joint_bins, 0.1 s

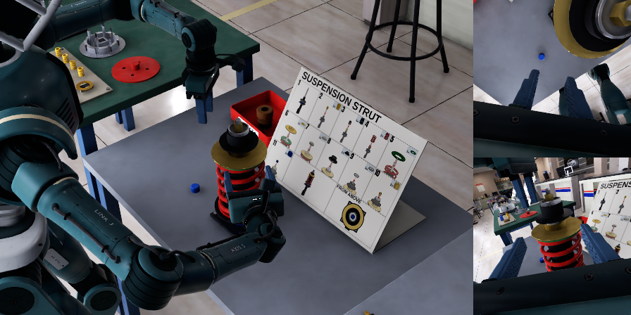R joints 58 55 -86 85 3 53 -121, 482 -132 995, 14 99 1, 99 -14 0, 80. L joints 86 29 -84 100 87 -95 -141, 448 89 1022, 0 1 -100, -53 -85 -1, 38. Torso joints 447. Base. Camera 148 -1304 2022, 20 75 -63, 96 -29 -4

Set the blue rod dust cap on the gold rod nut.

128 128 128 128 128 128 128 185 120 135 124 134 120 135 134 89 128 128 128 128
